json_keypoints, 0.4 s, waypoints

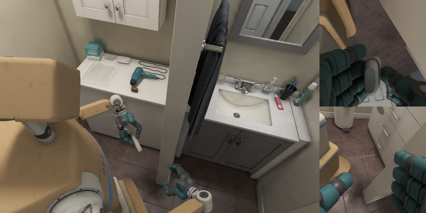R 408 -89 824, -18 79 -59, 88 40 27, 69, tips 0 -49 180, 43 46 183, 14 46 183, -14 46 183, -43 46 183. L 320 235 868, 10 -57 -82, 96 -16 23, 20, tips 0 25 180, 43 -21 184, 14 -21 184, -14 -21 184, -43 -21 184. Camera 139 -339 1916, 34 53 -78, 87 -49 5
{"right": {"points": [428.7, -183.1, 894.6, 368.5, -106.5, 811.6, 446.9, -71.1, 835.5], "thumb": [0.0, -49.0, 179.9], "index": [42.7, 46.0, 183.2], "middle": [14.2, 46.0, 183.2], "ring": [-14.2, 46.0, 183.2], "little": [-42.7, 46.0, 183.2]}, "left": {"points": [307.6, 302.8, 966.4, 339.4, 231.7, 872.9, 300.8, 238.0, 863.6], "thumb": [0.0, 25.2, 179.5], "index": [42.7, -20.7, 183.6], "middle": [14.2, -20.8, 183.6], "ring": [-14.2, -20.8, 183.6], "little": [-42.7, -20.7, 183.5]}}

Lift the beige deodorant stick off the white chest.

{"right": {"points": [379.7, -162.0, 836.3, 320.8, -67.1, 773.3, 406.1, -44.5, 792.2], "thumb": [0.0, -49.8, 180.0], "index": [42.7, 46.5, 183.1], "middle": [14.2, 46.5, 183.1], "ring": [-14.2, 46.5, 183.1], "little": [-42.7, 46.5, 183.1]}, "left": {"points": [288.1, 221.3, 926.3, 320.8, 144.5, 839.1, 296.1, 143.2, 834.7], "thumb": [0.0, 2.4, 170.3], "index": [42.7, -9.0, 179.6], "middle": [14.2, -9.0, 179.6], "ring": [-14.2, -9.0, 179.6], "little": [-42.7, -8.9, 179.6]}}
